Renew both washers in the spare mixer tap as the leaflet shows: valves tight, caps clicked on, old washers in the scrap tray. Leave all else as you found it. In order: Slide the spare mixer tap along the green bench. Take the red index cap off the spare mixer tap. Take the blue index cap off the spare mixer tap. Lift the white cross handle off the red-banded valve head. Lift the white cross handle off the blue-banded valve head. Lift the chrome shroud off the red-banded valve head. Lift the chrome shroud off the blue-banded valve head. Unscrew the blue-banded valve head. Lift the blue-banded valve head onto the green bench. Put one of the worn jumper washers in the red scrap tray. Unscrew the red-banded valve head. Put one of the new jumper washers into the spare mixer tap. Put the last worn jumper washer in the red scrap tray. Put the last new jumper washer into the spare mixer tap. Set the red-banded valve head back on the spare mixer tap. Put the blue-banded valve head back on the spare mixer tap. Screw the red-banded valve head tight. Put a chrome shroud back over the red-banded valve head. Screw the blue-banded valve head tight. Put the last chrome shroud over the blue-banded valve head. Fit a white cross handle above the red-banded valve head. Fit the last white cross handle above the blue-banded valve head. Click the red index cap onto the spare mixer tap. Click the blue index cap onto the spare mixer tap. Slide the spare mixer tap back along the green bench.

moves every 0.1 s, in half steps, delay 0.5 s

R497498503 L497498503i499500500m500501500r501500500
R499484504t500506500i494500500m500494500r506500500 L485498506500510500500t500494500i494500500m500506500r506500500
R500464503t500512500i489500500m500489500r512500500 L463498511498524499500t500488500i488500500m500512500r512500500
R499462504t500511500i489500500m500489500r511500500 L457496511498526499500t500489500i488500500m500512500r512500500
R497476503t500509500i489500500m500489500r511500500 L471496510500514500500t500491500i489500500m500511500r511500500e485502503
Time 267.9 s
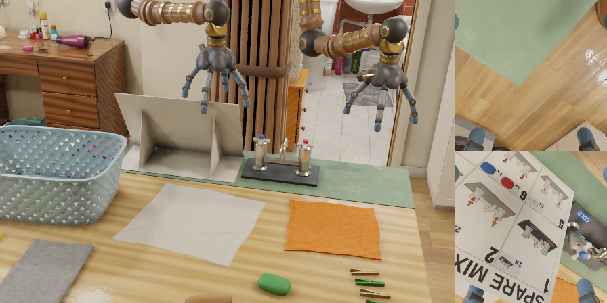C527 R492666679500600500595500468195t500390679i609500679m500609679r390500679e414602748 L629673668500600500405500532195t500610679i610500679m500390679r390500679e582636755

R497488503t500506500i489500500m500489500r511500500 L485498506500506500500t500494500i489500500m500511500r511500500e484500495
R500490503t500505500i489500500m500489500r511500500 L487500503500504500500t500495500i489500500m500511500r511500500e484500495
R500488503t500505500i489500500m500489500r511500500 L489498504500504500500t500494500i489500500m500511500r511500500e484500492
R500488503t500507500i489500500m500489500r497500500 L489496504500504500500t500493500i489500500m500511500r511500500e479498491
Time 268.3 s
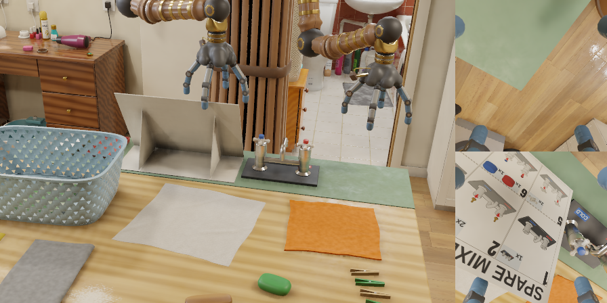C527 R492661679500600500595500468182t500399679i601500679m500601679r399500679e414601748 L624674669500600500409500542182t500601679i601500679m500399679r399500679e581637757

R499490504t500508500i489500500m500489500 L488496505500504500500t500492500i489500500m500511500r511500500e475498490
R499488504t500508500i489500500m500489500 L486498507500504500500t500492500i489500500m500511500r511500500e472498490
R497488503t500508500i489500500m500489500 L486500507500504500500t500491500i488500500m500512500r512500500e474498491
R497488503t500508500i489500500m500489500 L485498506500504500500t500491500i488500500m500512500r512500500e478498492
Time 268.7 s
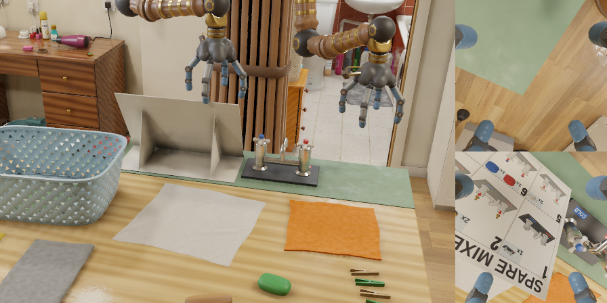C527 R492658679500600500595500468160t500408679i588500679m500588679r411500679e414600747 L621673670500600500412501547160t500592679i587500679m500413679r413500679e577638759

R499490504t500508500i488500500m500488500 L488498505500504500500t500491500i488500500m500512500r512500500e481498492
R501490506t500508500i488500500m500488500 L488498505500504500500t500491500i488500500m500512500r512500500e484498492
R499488504t500507500i488500500m500488500 L486498504500504500500t500490500i488500500m500512500r512500500e485498493
R499488504t500507500i487500500m500487500 L488498505501506498500t500488500i488500500m500512500r512500500e485498493
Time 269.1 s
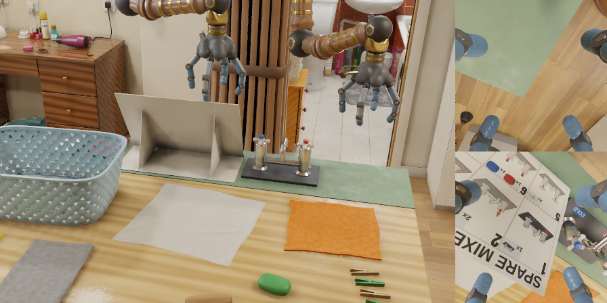C527 R492656679500600500595500468138t500417679i575500679m500575679r407500679e414600746 L618673670500600499414500550137t500583679i574500679m500426679r426500679e572638758

R499488504t500510500i487500500m500487500 L488496505t500488500i487500500m500513500r513500500e485498493
R499490504t500512500i487500500m500487500 L486496504500504500500t500488500i487500500m500513500r513500500e487498494
R499488504t500512500i487500500m500487500 L485498506500506500500t500487500i487500500m500513500r513500500e483498496
R501480511t500513500i487500500m500487500e492486491 L477498509500512500500t500487500i494500500m500506500r506500500e476498498
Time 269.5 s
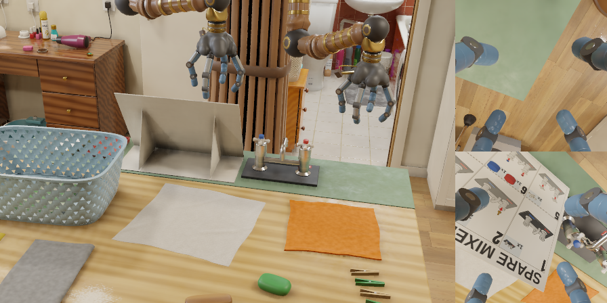C527 R492654679500600500595500468114t500427679i561500679m500561679r407500679e413599746 L616673671500600499415500553112t500571679i560500679m500440679r440500679e568638758

R505474519t500513500i487500500m500487500e485476487 L466498511500520500500t500487500i494500500m500506500r506500500e467498502
R505472522t500513499i487500499m500487499e485474487 L463498511500522500500t500491499i498500499m500502499r502500499e466498503
R503480515t500513499i493500499m500493499e489482491 L474498510500514500500t500494498i487500496m500513496r513500496e477498499
Rt500513500i495500500m500495500 Lt500498500i498500500m500502500r502500500e489498494
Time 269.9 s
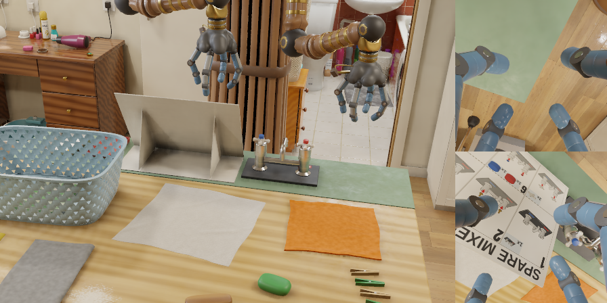C527 R492652680500600500595500468087t500439679i546500679m500546679r407500679e413598745 L613673672500600500417500556082t500556679i545500679m500455679r455500679e565638758

Rt500511500i498500500m500498500 Lt500497499i497500499m500503499r503500499
Rt500508500i499500500m500499500 Lt500487495i485500493m500515493r515500493
Rt500505497i489500495m500489495r514500501 Lt500498501i503500501m500497501r497500501
Rt500501500i499500500m500499500r501500500 Lt500497500i496500499m500504499r504500499
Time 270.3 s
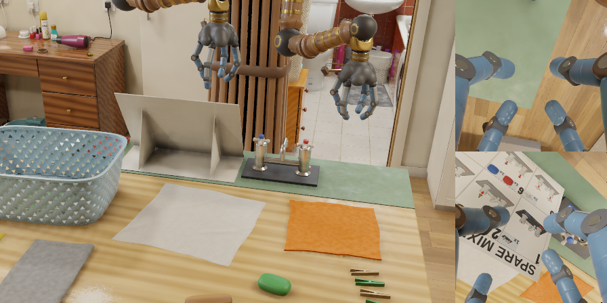C527 R493647683500600500595500468056t500455679i531500679m500531679r407500679e411595744 L606673673500600499426501567060t500542679i538500679m500462679r462500679e560638760

R498498506t500503501r504500500 Lt500505503i511500504m500489504r489500504
R496496507t500501502i505500502m500505502r504500499 L499498504500500500500i507500502m500493502r493500502
Rt500503501r510500500
Rt500501500r511500500
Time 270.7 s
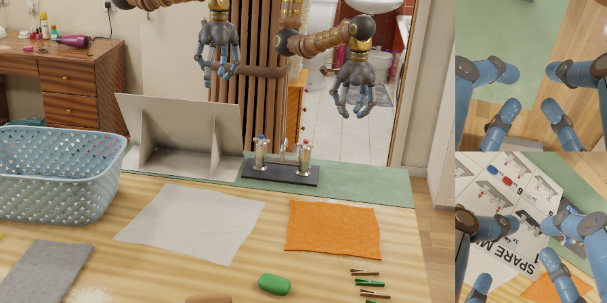C527 R494646683500600500595500468040t500469679i528500679m500528679r407500679e410594743 L606673673500600499426500568040t500533676i527500675m500473675r473500675e559638760

Rr512500500
Rr511500500
Rr511500500
Rr512500500 B501502500
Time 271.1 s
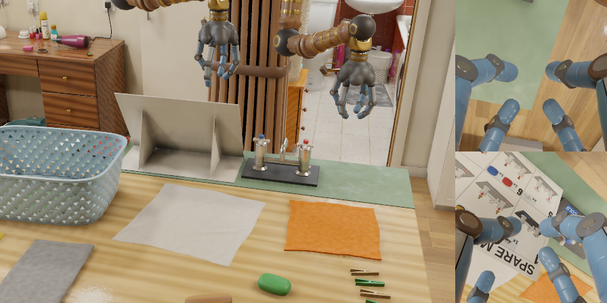C527 R493646683500600500595500468036t500471679i527500679m500527679r415500679e410594743 L606673673500600500426500568052t500537678i535500678m500465678r465500678e559638760

Rr512500500 B502510500
Rr512500500 B504522500
Rr512500500 B507533500
Rr513500500 B510542500
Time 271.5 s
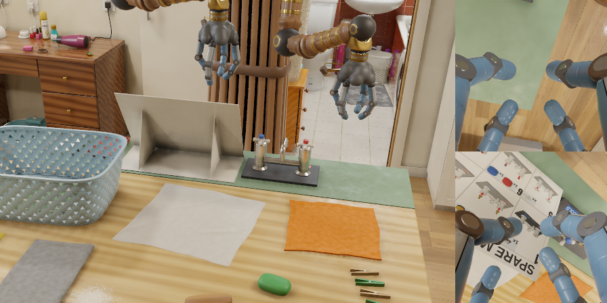C527 R493646683500600500595500468036t500472679i528500679m500528679r429500679e410594743 L606673673500600500426500567054t500537679i537500678m500463678r463500678e559638760

Rr513500500 B511549500
Rr513500500 B511553500
Rr513500500 B511552500
Rr513500499 B511549499
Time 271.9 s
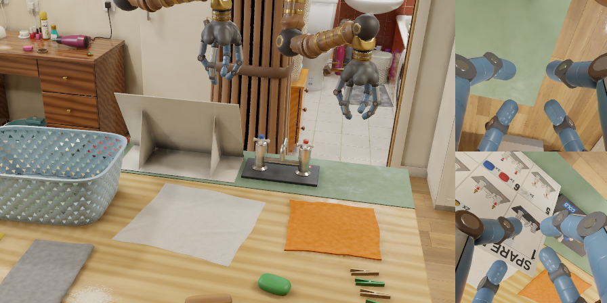C527 R497646681501600500595499468036t500472679i528500679m500528679r443500679e414594741 L610672671501600499426501568054t500537679i537500678m500463678r463500678e563638758

R494498508498500499500t500501499i498500499m500498499r511500499 B510543500
Rt500512494i482500491m500482491r516500492 B508535500
Rt500499500i500500501m500500501r505500500 B505525500
Rt500497502i504500502m500504502 B503514500
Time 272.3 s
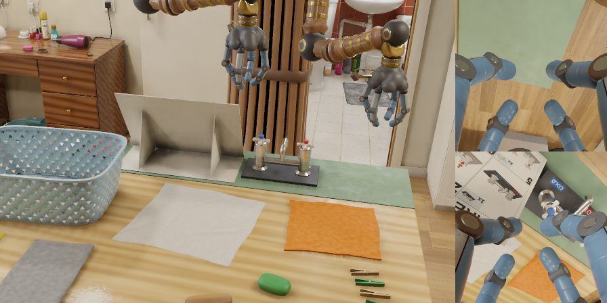C527 R518646668500600500595500468036t500472679i528500679m500528679r458500679e432594730 L631674658500600500426500567054t500537679i537500678m500463678r463500678e581638746

Rt500493503
Rt500498501
hold
hold
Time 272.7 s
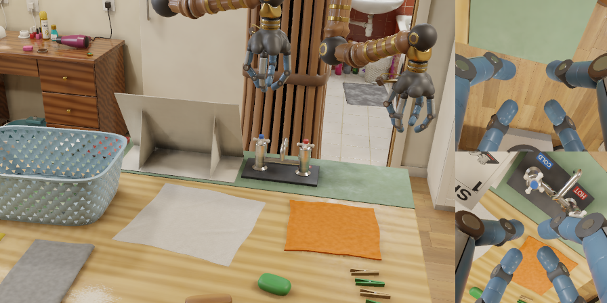C527 R534646659500600500595500468021t500478676i519500675m500519675r474500675e448594720 L647674649500600500426500568055t500537679i537500678m500463678r463500678e598638737

hold
L503502500
hold
hold
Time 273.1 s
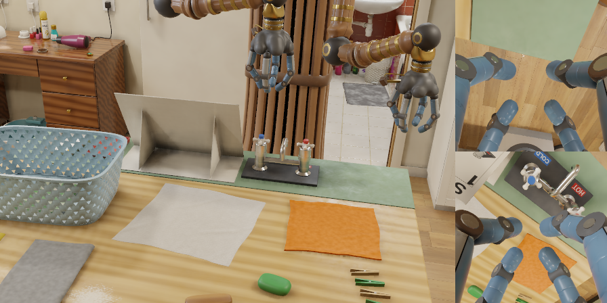C527 R535646659500600500595500468035t500472679i527500679m500527679r472500679e451594719 L648673648500600500426500568055t500537679i537500678m500463678r463500678e601638735

hold
R499506514500508500500e491492498 L476498507500514500500e487500503
R499516523500514500500e484488500 L456500510500528500500e477500512
R498520527500516500500e488500508 L446500512501534498500e472500518
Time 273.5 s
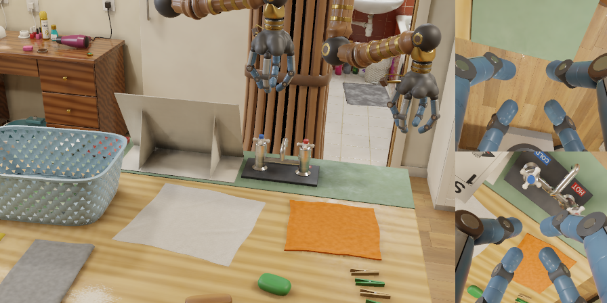C527 R535646658500600500595500468036t500472679i528500679m500528679r472500679e452594718 L648674648500600500426500568055t500537679i537500678m500463678r463500678e601638734

R498520527500516500500 L443502513501536498500e472500518
R498520527500516500500 L440502513500538500500e473500517
R497520529500518500500 L437502513502540501500e475500518
R499522530500518500500 L435502514502540501500e478500518
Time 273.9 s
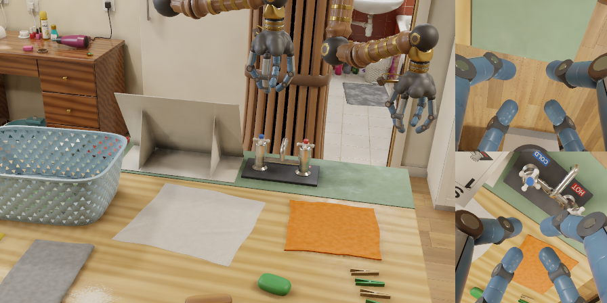C527 R535647660500600500593500464036t500472679i528500679m500528679r472500679e451593718 L645674648500600500431500573055t500537679i537500678m500463678r463500678e600638735

R500524531500518500500 L432502514502542501500e469498519
R498526534500522500500 L428502516502546501500e453494516
R498528537500524500500 L422502516502548501500e440490516
R497532542500526500500 L415504518500552500500e441488522
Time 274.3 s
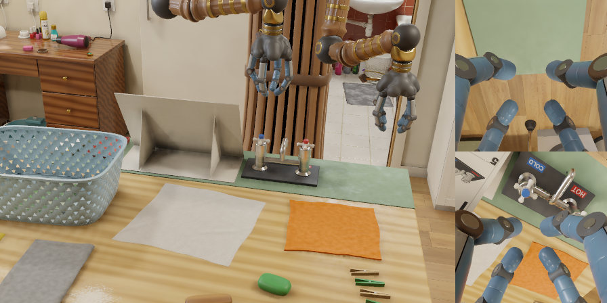C527 R535652665500600500588500453036t500472679i528500679m500528679r472500679e449596721 L632674650501600499455501589055t500537679i537500678m500463678r463500678e596639741

R497536544500528500500 L408504518500558500500e469494529
R499538543500530500500 L405506518500560500500
R502536538500530500500 L407508519501562498500
R503536525500526500500 L405508518502562501500
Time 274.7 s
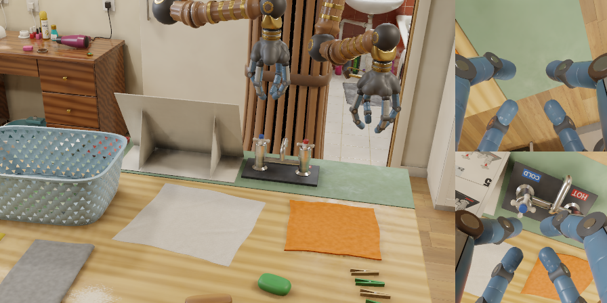C527 R535658672500600500580500439036t500472679i528500679m500528679r472500679e449602728 L617675652500600500488500599055t500537679i537500678m500463678r463500679e590638746

R500536510500520500500 L406508516502562501500e510504513
R500534503502512501500 L412510516502558501500e486496511
R499530502 L422512516502552501500e460490514
R499526502499500502500 L437514513500542503500e456486513
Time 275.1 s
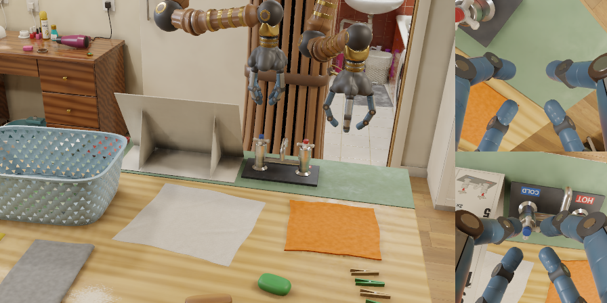C527 R534666681500600500564500423036t500472679i528500679m500528679r472500679e449611738 L597676655501600499532501595055t500537679i537500678m500463678r463500679e582637754

R500520503 L453514510499532502500e463488511
R502512504 L474510507500520500500e475492505
L492504504
hold
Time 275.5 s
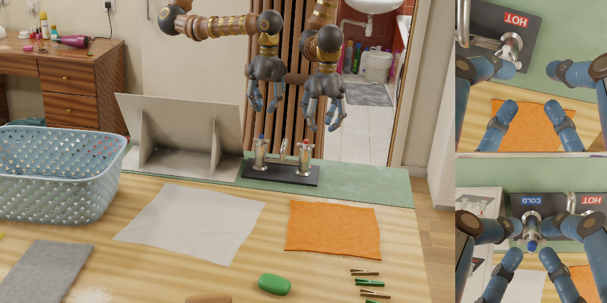C527 R535674683500600501554500416036t500472679i528500679m500528679r472500679e451616744 L577679658500600500571500570055t500537679i537500678m500463678r463500679e582637758

hold
hold
hold
R503498500 L502498504
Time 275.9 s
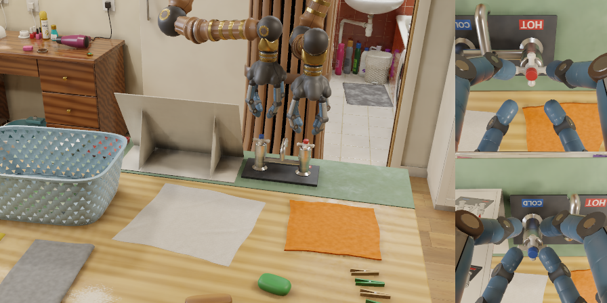C527 R534678683500600500554500416036t500472679i528500679m500528679r472500679e452617745 L568681660500600500584500554055t500537679i537500678m500463678r463500679e574635761

hold
L502498504
R502500501
hold
hold
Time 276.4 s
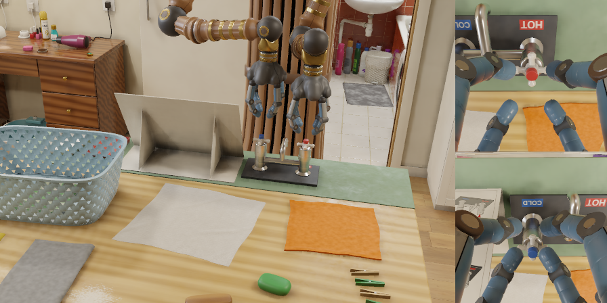C527 R534678683500600500554500416036t500472679i528500679m500528679r472500679e452617745 L568682660500600500584500554055t500537679i537500678m500463678r463500679e574635761

L502512501e487496500
L501530498e469488506
L500548497e475490505
L498562496e495498503
L503572497e506504502
L503574500
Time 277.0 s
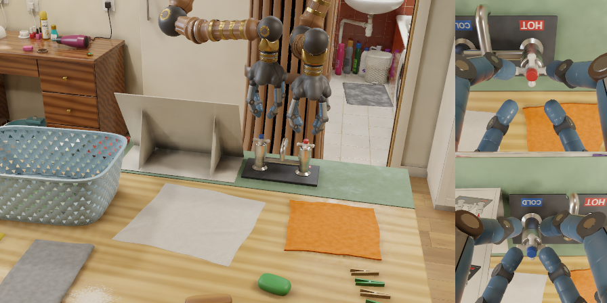C527 R535678682500600500554500416036t500472679i528500679m500528679r472500679e452617745 L568681660500600500584500554055t500537679i537500678m500463678r463500679e574635761

L502566501
L500554503497500500500
L500538503
L500522503
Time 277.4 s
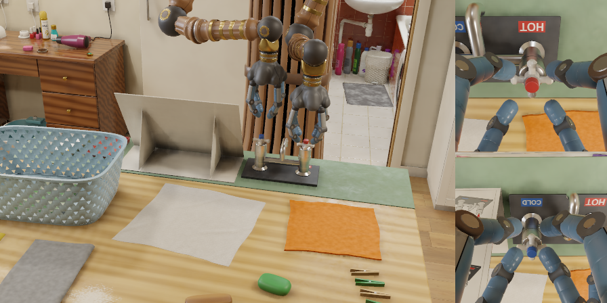C527 R534678682500600500554500416036t500472679i528500679m500528679r472500679e452617745 L568692659500600501584500554055t500537679i537500678m500463678r463500679e570633762

L502512501
hold
hold
Lt500499500
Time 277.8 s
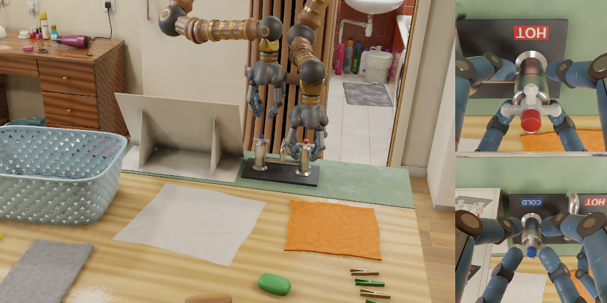C527 R535678682500600500554500416036t500472679i528500679m500528679r472500679e452617745 L568707658500600500584500554055t500537679i537500678m500463678r463500679e572634763

L500498503500498500500t500495500i496500500m500504500r504500500
hold
Lt500496500i496500500m500504500r504500500
L503498503500498500500t500496500i496500500m500504500r504500500
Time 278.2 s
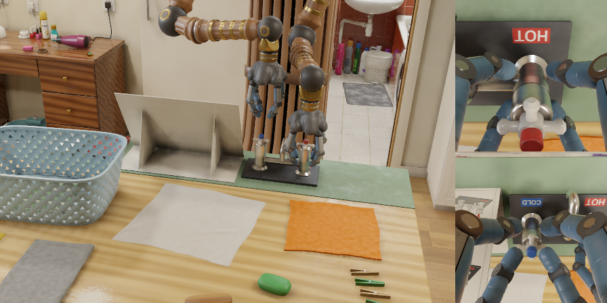C527 R535678682500600500554500416036t500472679i528500679m500528679r472500679e452617745 L568710658500600500584500554055t500537679i537500678m500463678r463500679e572634763

Lt500496500i496500500m500504500r504500500
L504498501t500496500i496500500m500504500r504500500
L508498499t500498500i495500500m500504500r505500500
L511500499t500501500i499500500m500501500r505500500
L517500498i500500499m500500499r505500500
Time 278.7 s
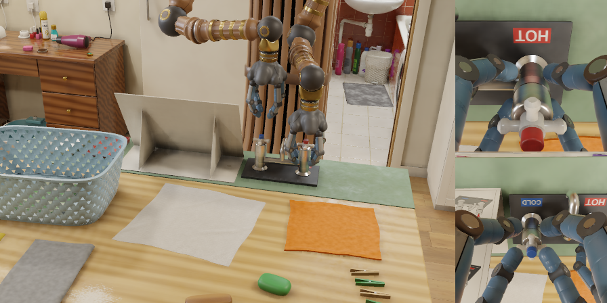C527 R535678682500600500554500416036t500472679i528500679m500528679r472500679e452617745 L568710658500600500584500555046t500532679i534500679m500466679r466500679e572634763

L518500497i499500499m500500499r505500500
L517498498r505500500
Li497500499r505500500
Lm500502499r505500500
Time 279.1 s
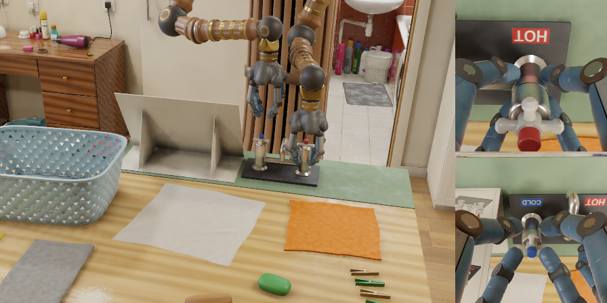C527 R535678682500600500554500416036t500472679i528500679m500528679r472500679e452617745 L568710658500600500583500556040t500529679i531500679m500469679r471500679e572634763

L504498501r505500500
Lr505500500
Lr505500500
Lr506500500
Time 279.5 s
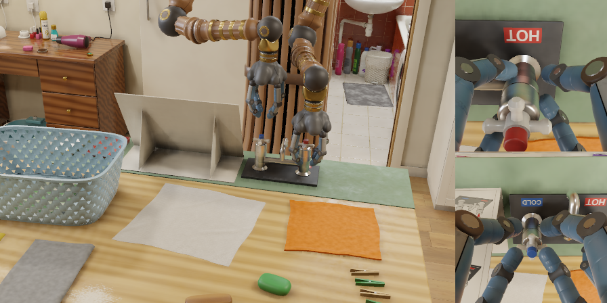C527 R534678682500600500554500416036t500472679i528500679m500528679r472500679e452617745 L571710658500600500583500556045t500530679i535500680m500466680r476500679e573635762

Lr506500500
Lr506500499
Lt500491496i482501492m500516493r514500491
Lt500479489i465501482m500532483r529500478
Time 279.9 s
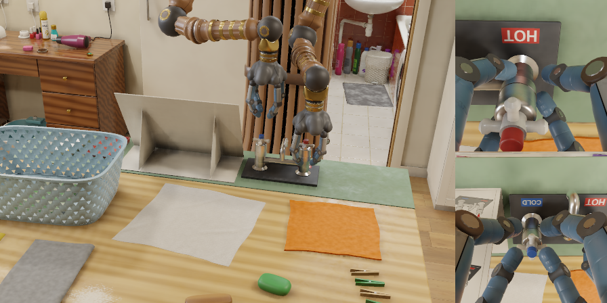C527 R535678683500600500554500416036t500472679i528500679m500528679r472500679e452617745 L572710658500600500583500556046t500530679i536499681m500465680r482500679e573635762

Lt500471482i452500469m500546471r541500464
Lt500479486i453499469m500544471
Lt500486491i456498472m500540474r538498468
R499500492500496500500t500494500i506500500m500506500r494500500 L505492504t500494496i477499489m501520490r520499487
